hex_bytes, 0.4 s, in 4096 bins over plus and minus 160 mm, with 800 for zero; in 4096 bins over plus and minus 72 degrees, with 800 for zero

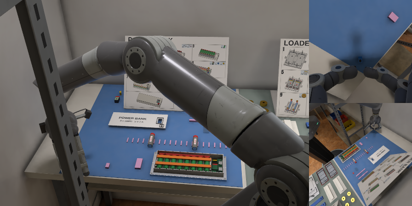R -333 815 885, 1 100 -3, 41 -3 -91, 11, tips 0 -18 158, 30 117 164, 0 16 160, -30 122 159. Base. Camera 860, -3 57 82, 100 5 0

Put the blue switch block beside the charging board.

8467F19257FF8037C7EE38008008008008117FA800800800800800800800800800
